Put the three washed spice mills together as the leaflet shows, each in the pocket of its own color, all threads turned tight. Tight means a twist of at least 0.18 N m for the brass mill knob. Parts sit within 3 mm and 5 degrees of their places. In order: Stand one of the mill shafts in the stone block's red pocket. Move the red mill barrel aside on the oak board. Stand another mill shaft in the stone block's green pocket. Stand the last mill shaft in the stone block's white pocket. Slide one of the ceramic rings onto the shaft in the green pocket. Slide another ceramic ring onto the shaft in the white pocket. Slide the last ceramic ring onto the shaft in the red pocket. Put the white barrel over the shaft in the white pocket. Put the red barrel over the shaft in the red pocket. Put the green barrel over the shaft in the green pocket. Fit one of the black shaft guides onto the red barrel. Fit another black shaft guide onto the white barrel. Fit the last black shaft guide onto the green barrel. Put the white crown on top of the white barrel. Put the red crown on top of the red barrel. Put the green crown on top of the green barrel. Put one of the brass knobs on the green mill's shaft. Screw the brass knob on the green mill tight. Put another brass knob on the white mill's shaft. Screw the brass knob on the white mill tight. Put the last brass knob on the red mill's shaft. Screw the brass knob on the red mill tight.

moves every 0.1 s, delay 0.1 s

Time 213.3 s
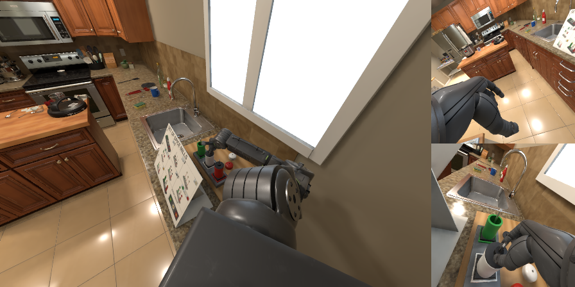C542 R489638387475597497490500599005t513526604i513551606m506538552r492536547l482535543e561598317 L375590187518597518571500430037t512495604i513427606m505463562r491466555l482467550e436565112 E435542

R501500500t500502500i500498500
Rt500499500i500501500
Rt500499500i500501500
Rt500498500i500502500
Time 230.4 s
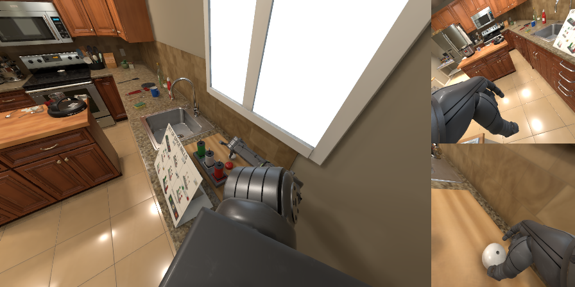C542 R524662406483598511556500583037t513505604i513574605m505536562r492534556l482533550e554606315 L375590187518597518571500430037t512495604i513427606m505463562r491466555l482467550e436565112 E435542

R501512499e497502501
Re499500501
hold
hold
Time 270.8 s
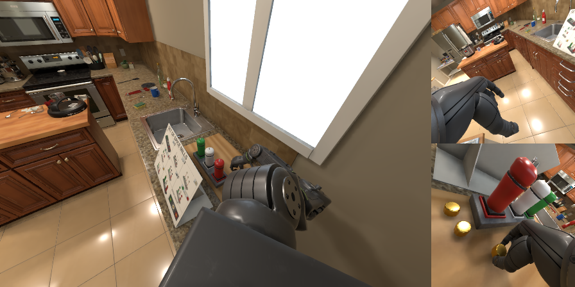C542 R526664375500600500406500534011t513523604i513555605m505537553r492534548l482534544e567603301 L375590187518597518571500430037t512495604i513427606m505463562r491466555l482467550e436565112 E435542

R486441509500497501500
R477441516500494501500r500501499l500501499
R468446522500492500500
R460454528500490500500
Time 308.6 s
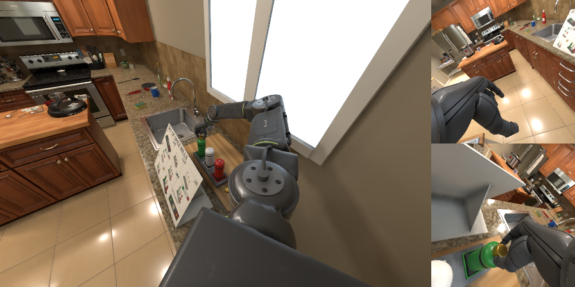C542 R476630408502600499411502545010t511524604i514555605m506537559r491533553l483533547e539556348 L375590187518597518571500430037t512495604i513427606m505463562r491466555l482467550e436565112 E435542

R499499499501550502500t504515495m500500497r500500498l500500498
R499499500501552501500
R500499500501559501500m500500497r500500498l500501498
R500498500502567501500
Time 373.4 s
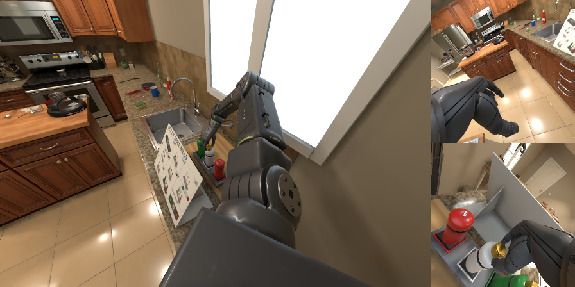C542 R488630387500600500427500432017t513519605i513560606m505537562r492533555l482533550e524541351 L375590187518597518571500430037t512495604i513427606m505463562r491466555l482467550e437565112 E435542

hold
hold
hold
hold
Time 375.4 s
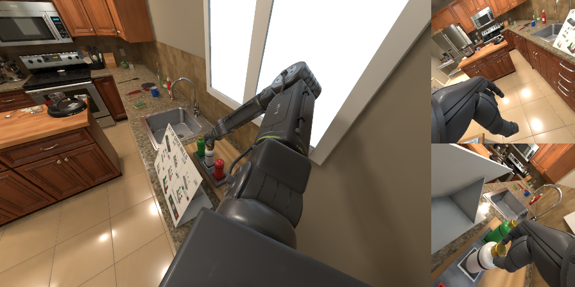C542 R488630387500600499446501584010t512523604i513554605m505537556r492533550l483533545e549535342 L375590187518597518571500430037t512495604i513427606m505463562r491466555l482467550e436565112 E435542

R499498499501561499500t505516495m500500498r500501499l500501499
R499498499501538499500
R500499500501518499500
hold
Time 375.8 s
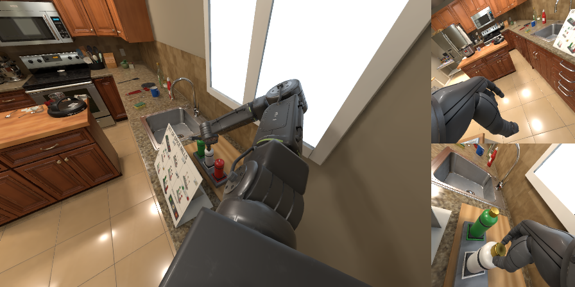C542 R488630387500600499513501599010t513523604i513554605m505537554r492534549l482534544e547545345 L375590187518597518571500430037t512495604i513427606m505463562r491466555l482467550e436565112 E435542

Rt503516495m500501499r500501499l500501499
hold
hold
R499499500500498500500t502511497i501489497
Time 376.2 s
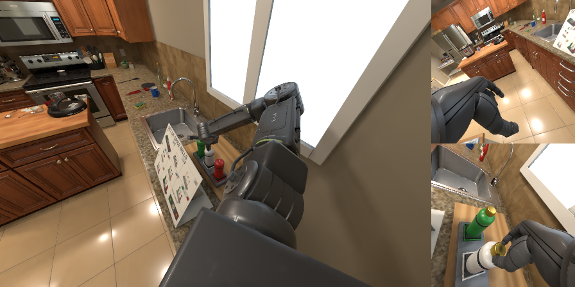C542 R488630387500600500518500598010t514523604i513554605m505538552r492535548l482535543e546546345 L375590187518597518571500430037t512495604i513427606m505463562r491466555l482467550e436565112 E435542

R499499500500494500500t500503499i500497499
R500499500500475500500t500499500i500501500
R501500500500453500500t500499500i500501500
R502500500500436500500t501498500i501502500
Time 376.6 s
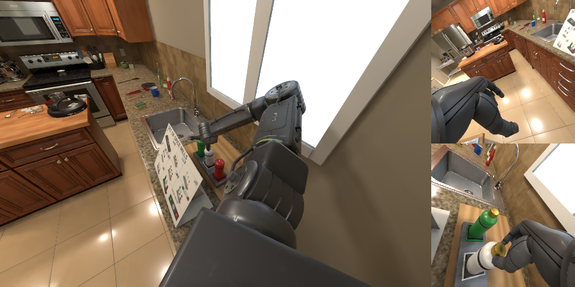C542 R488630387500600500505500600013t514521604i513556605m505538552r492535548l482535543e547545345 L375590187518597518571500430037t512495604i513427606m505463562r491466555l482467550e436565112 E435542

R502499499500429501500t500498500i500502500
R502498499500432501500t500498500i500502500
R502498500501439501500i500502500
R500497501502444501500m500499504r500500503l500499501
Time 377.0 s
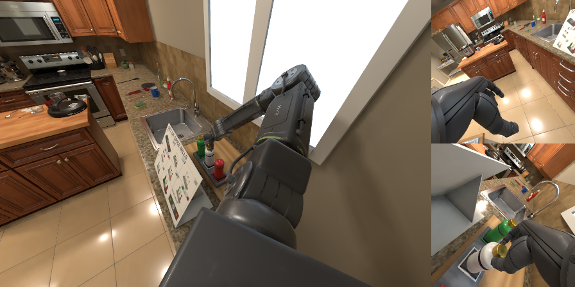C542 R488631387501600499436501577017t514519604i513558605m505538552r492535548l482535543e549535342 L375590187518597518571500430037t512495604i513427606m505463562r491466555l482467550e436565112 E435542

R498497501502440502500t499500500i500501500m500498506r500499503l500498505e449479513
R497498499500433501500m500499507l500499503
R498500497499427500500i499501500m500500505r500499504l500500502
R501501496499425499500m500500503r500500504l500500501
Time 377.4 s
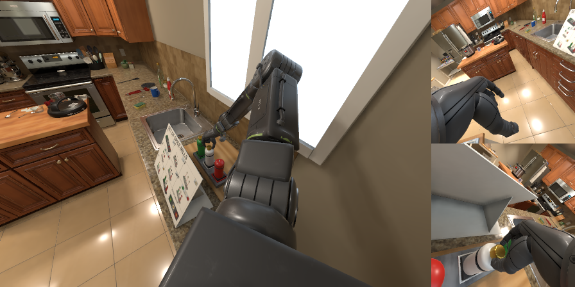C542 R487630388499600502402499521017t513518605i513559605m505536559r492534551l482533546e536528345 L375590187518597518571500430037t512495604i513427606m505463562r491466555l482467550e436565112 E435542

R504501497499425499500t499501500m500500502
R506500498499429499500l500500501
R506500499499448499500l501500501
Rl501500501
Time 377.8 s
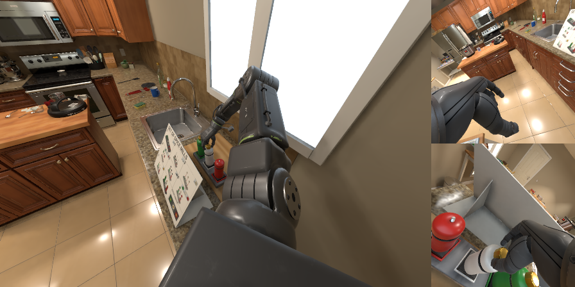C542 R487630387499600501418500443017t513518605i512560605m505536561r492534554l482533547e526537350 L375590187518597518571500430037t512495604i513427606m505463562r491466555l482467550e436565112 E435542

Rl500500501
Rm500500501r500500501l500500501
Rl500500502
hold
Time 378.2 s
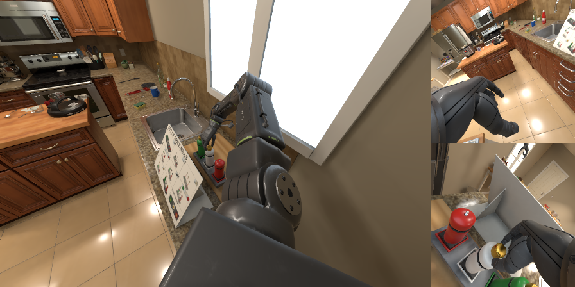C542 R488630387500600500428500430017t512519605i512560605m505536562r492534555l482533548e523542351 L376590187518597518571500430037t512495604i513427606m505463562r491466555l482467550e437565112 E435542

hold
R501500499500501500500t500505500i500495500
R501500499501502500500
R501499499501504500500t500505500i500495500
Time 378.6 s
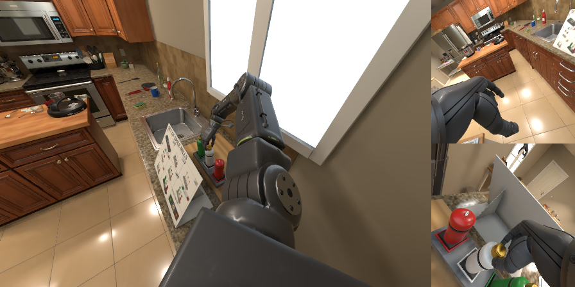C542 R488630387500600500428500431014t512521605i512558605m505536562r492534555l482533550e523542351 L375590187518597518571500430037t512495604i513427606m505463562r491466555l482467550e436565112 E435542

R501499499500508500500t500499500i500495500
R501499499500525500500t501506499i501494499e511487496
R500499499500544500500t501512497i502489497m500500498r500500498l500500498
R500499499500561500500t502518495i503485495m500500497
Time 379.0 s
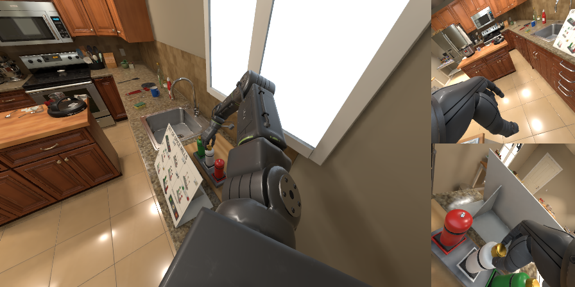C542 R488630387500600500419500442011t512522605i513555606m505536562r492534555l482533550e525540351 L376590187518597518571500430037t512495604i513427606m505463562r491466555l482467550e436565112 E435542

R501498499500570501500r500500497l501500498
R503498499500574501500t503518495i502485495m500500497l501501498
R504499499500575500500m500500497r500500498
R505499499499571500500t504517495r500500498l500500498
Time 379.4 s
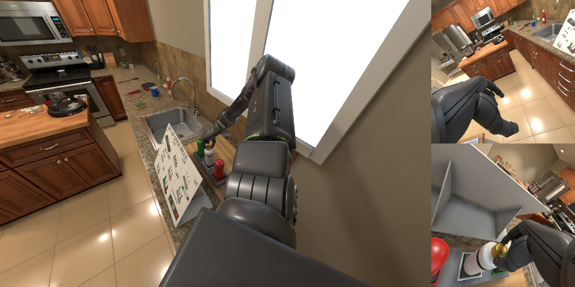C542 R487630387499600501401499513010t511523604i514554605m505536558r492534552l483534547e533530347 L375590187518597518571500430037t512495604i513427606m505463562r491466555l482467550e436565112 E435542

R505500497498565499500m500500497r500500498l500500498e550518486
R502500496498563499500e543529490
R500499496499565500500t504517495m500500498r500500498l500500498
R498499499501570500500
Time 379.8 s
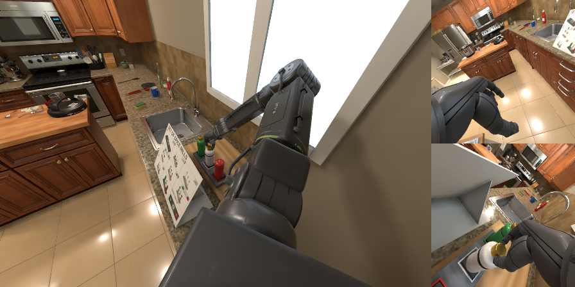C542 R489630387500600499436501577010t512523604i514554605m506536555r492534550l482534545e547532342 L375590187518597518571500430037t512495604i513427606m505463562r491466555l482467550e436565112 E435542

R498498500502573500500t504517495m500501498r500501498l500501498
R499498500501564499500
R499498500501543499500
R500499500
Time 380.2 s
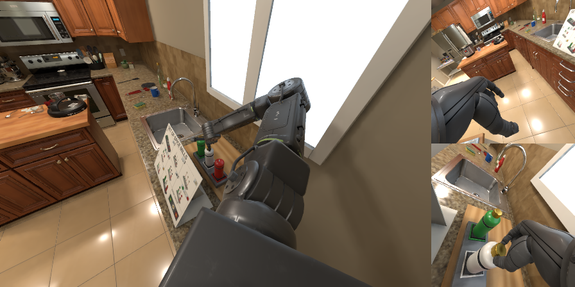C542 R488630387500600499505501600010t512523605i514554605m506537553r492535548l482535543e549543344 L375590187518597518571500430037t512495604i513427606m505463562r491466555l482467550e436565112 E435542

R501499500501508500500t505517495r499501499
hold
hold
R500499500
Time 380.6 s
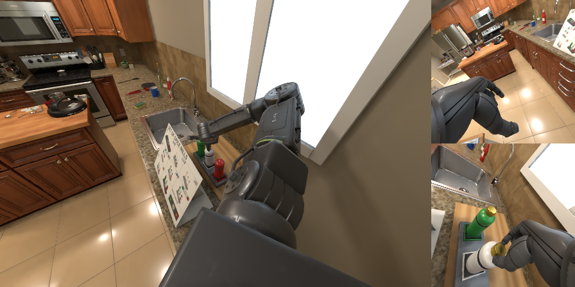C542 R488630387500600500518500598010t513523605i514554605m506537553r491535547l482535543e547547345 L375590187518597518571500430037t512495604i513427606m505463562r491466555l482467550e436565112 E435542

hold
hold
R500499500
R500499501
hold
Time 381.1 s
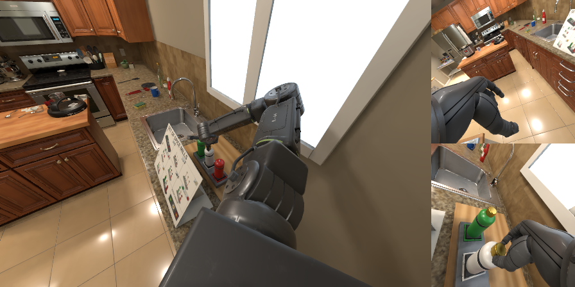C542 R488630387500600500517500598010t513523605i514554605m506537553r491535547l482535543e547547345 L375590187518597518571500430037t512495604i513427606m505463562r491466555l482467550e436565112 E435542

hold
hold
hold
R501499499500499500500t502510498i501492498
R501500498500494500500t500501500i500499500
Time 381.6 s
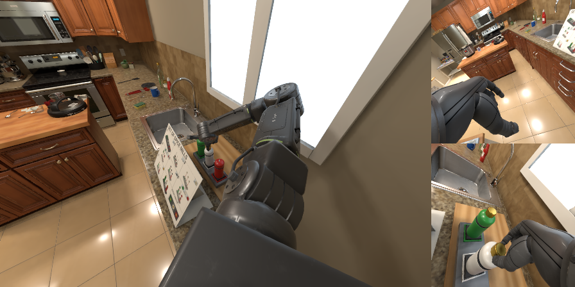C542 R488630387500600500517500598010t513523605i514554605m506537553r491535547l482535543e547547345 L375590187518597518571500430037t512495604i513427606m505463562r491466555l482467550e436565112 E435542

R501500498500475500500t500499500i500501500
R501500499500454500500t500499500i500501500
R501500499500436500500t500498500i500502500
R501499499500430500500t500498500i500502500
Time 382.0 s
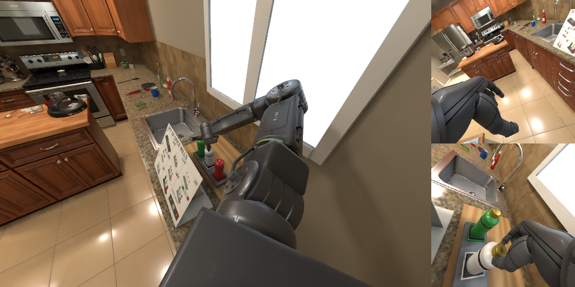C542 R488630387500600500497500600014t513521605i513556606m506537553r491535547l482535543e549543344 L375590187518597518571500430037t512495604i513427606m505463562r491466555l482467550e436565112 E435542

R503499498500434500500t500497500i500503500
R503498499501443501500
R501497501501450501500m500499503r500500502l500500502
R498497502501448502500t500500499m500500505r500499503l500499503e453475511
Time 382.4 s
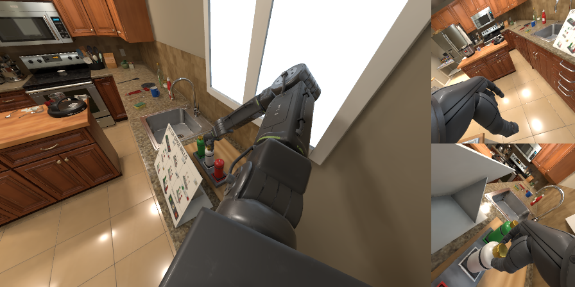C542 R488631387501600499431501573018t513518605i513559606m506537553r491535547l482535543e548534342 L375590187518597518571500430037t512495604i513427606m505463562r491466555l482467550e436565112 E435542

R497498500501440501500m500500505r500498504l501498503
R498500497499431500500i499501500m500500505r500499505l500499504
R501500496499426499500t499501500m500500504l500499503
R504501497499425499500l500500503e470533516
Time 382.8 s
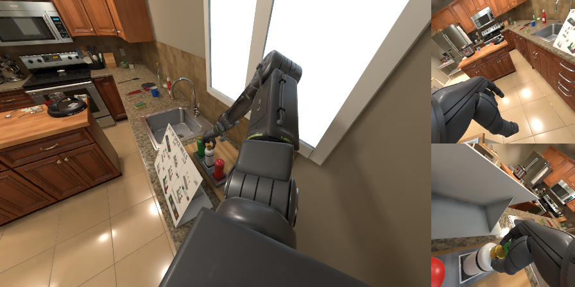C542 R487630388499600502402499519018t513517604i513560606m506537559r491534552l482533546e534528346 L375590187518597518571500430037t512495604i513427606m505463562r491466555l482467550e436565112 E435542

R505500498499425499500r500500502
R505500499499440499500t499502500r500500501
R504500499499462499500t500501500
Rm500500501
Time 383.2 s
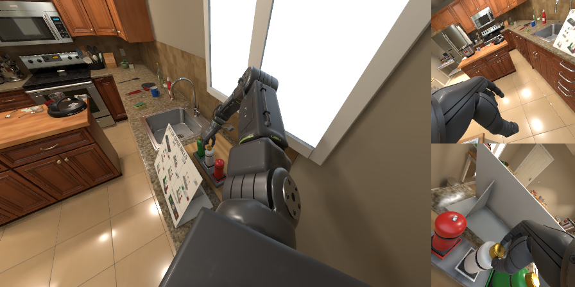C542 R487630387500600501419500442018t512518604i512561606m506537561r491534555l482533549e524539350 L375590187518597518571500430037t512495604i513427606m505463562r491466555l482467550e436565112 E435542

Rr500500501
hold
hold
R501499499500501501500t500503500i500495499l500500501
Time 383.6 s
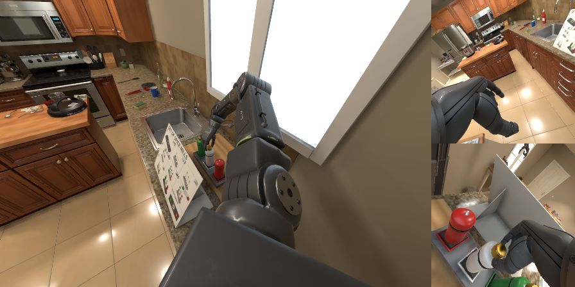C542 R488630387500600500429500430017t512519604i512561606m506537562r491534555l482533549e523541351 L376590187518597518571500430037t512495604i513427606m505463562r491466555l482467550e437565112 E435542

R500499499500503501500t500505500i500493500
R501499499500504500500i500494500
R501499498500508500500t500502500i500497500
R501499499500525500500t500505499i501495498r500500499l501500499
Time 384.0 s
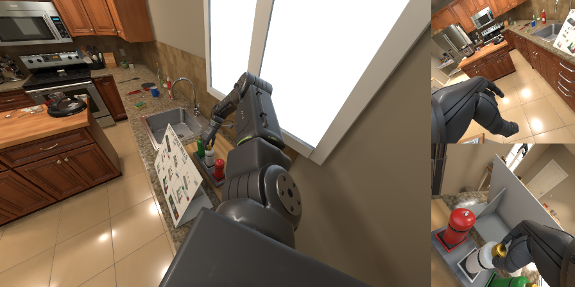C542 R488630387500600500427500432012t513521605i512556606m506537562r491534556l482533550e523541351 L375590187518597518571500430037t512495604i513427606m505463562r491466555l482467550e436565112 E435542

R500499499500544500500t501511497i502489496m500500498r500500497l501500498
R500499499500561501500t502516495i502485495m500500497e525468488
R501498499500570501500l501500498
R502498499500574501500i502486496m500500497r500500498l501500498
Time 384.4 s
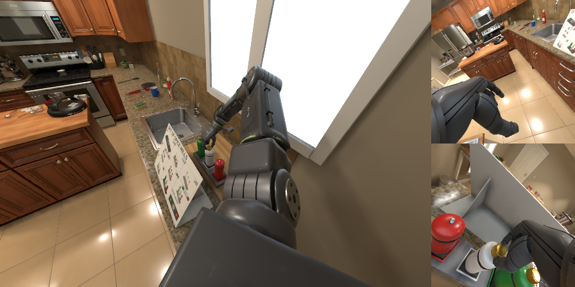C542 R488630387500600500407500463010t511523604i513554605m506537560r492534553l482533549e529536349 L376590187518597518571500430037t512495604i513427606m505463562r491466555l482467550e436565112 E435542

R504499500500575500500t503515496r500500498
R505499499499571499500m500500497r500500498l500500498
R505500497498565499500e551517485
R503500495498563499500t504515496m500500497r500500498l500500498e542528490
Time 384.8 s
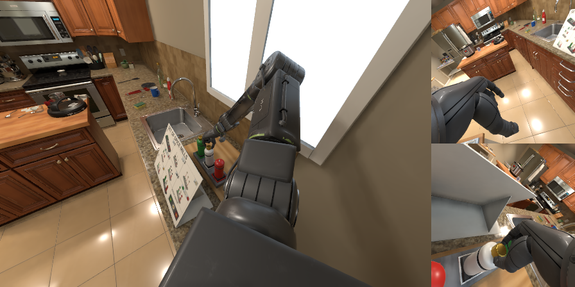C542 R488630388499600501410498543010t511523604i513555605m506537557r492534551l483533546e539528344 L375590187518597518571500430037t512495604i513427606m505463562r491466555l482467550e436565112 E435542

R500499496499565500500e528533496
R498499499501570500500e507535505
R498499500501573500500m500501498r500501498l500501499
R499499500501564499500
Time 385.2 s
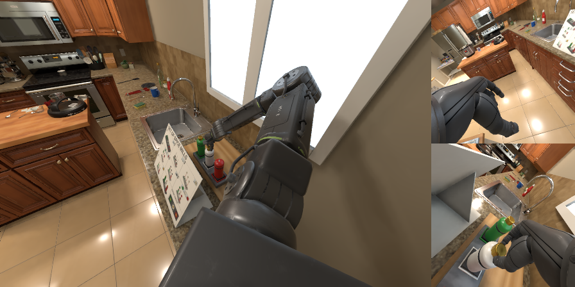C542 R488630387500600499460501592010t512523604i513555605m506537554r492534550l482533545e550537342 L375590187518597518571500430037t512495604i513427606m505463562r491466555l482467550e436565112 E435542

R500498500501543499500
R500498500501522499500
Rr500501499l500501499
hold
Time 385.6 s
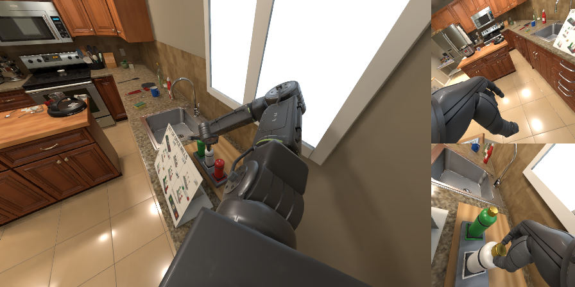C542 R489630386500600499515501599010t512523604i513555605m506538553r492534548l482534544e547546345 L375590187518597518571500430037t512495604i513427606m505463562r491466555l482467550e436565112 E435542

hold
R500499500500499501500t503512497i502488497
R501499500501497503500t501505499i500495499
R502500501501490509500t500499500i500501500
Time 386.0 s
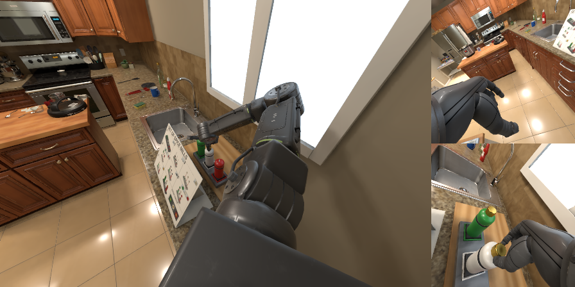C542 R488630387500600500517500599011t512523604i513555605m506538553r492535547l482535543e547546345 L375590187518597518571500430037t512495604i513427606m505463562r491466555l482467550e436565112 E435542

R503501501502483516500t500499500i500501500
R503502501501474524500t500498500i500502500
R504502500499469529500t500498500i500502500
R505502500496467530500t500496500i500505500m500500501r500499501l500499501
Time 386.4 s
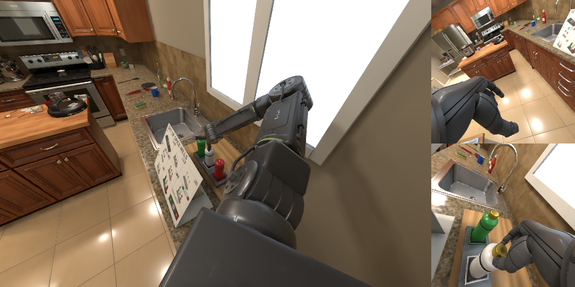C542 R488631388486599501502499600014t512521604i513556606m506538553r492535547l482535543e550541343 L375590187518597518571500430037t512495604i513427606m505463562r491466555l482467550e436565112 E435542

R505503499493467528500t501496500m500499504r500500503l500500502
R505504499490467527500t501496500m500498506r500499503l500499503
R504506499487465527500m500499506r500499506
R502507499484464527500t500499500i500501500m499500505l501498504
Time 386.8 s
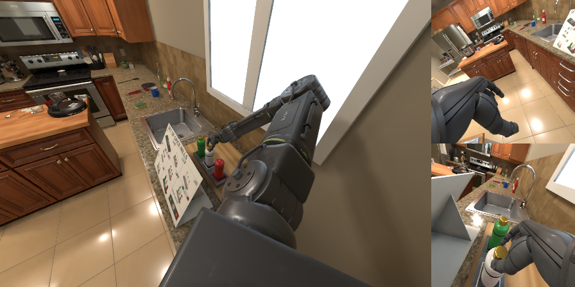C542 R488631388457589486467500594021t513516605i513561606m506537556r492535550l482535545e557542339 L375590187518597518571500430037t512495604i513427606m505463562r491466555l482467550e436565112 E435542

R500505499482463527500t500501500m499500504
R499501500481465525500r500500502l500499503
R498498501481468522500m500500501
R497497501485475516500t500501500l500500501e435529524
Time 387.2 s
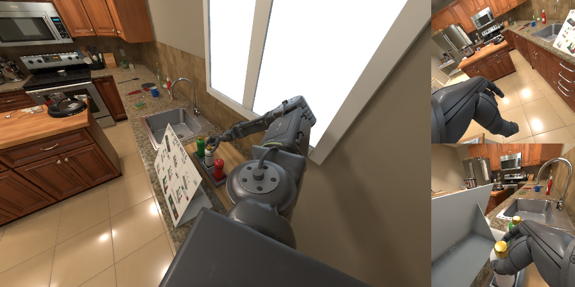C542 R487633386447569450433502574021t513516605i513562606m505536562r492534555l482533549e552556342 L375590187518597518571500430037t512495604i513427606m505463562r491466555l482467550e436565112 E435542

R497497500491484510500
R499498497
R502499496
hold
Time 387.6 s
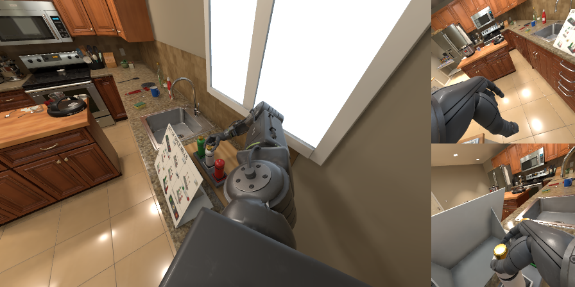C542 R487632386451554431418500558021t513516605i513562606m505536562r492534555l482533550e537563348 L376590187518597518571500430037t512495604i513427606m505463562r491466555l482467550e437565112 E435542

hold
Rt500503500i500497500
Rt500505500i500494500
Rt500505500
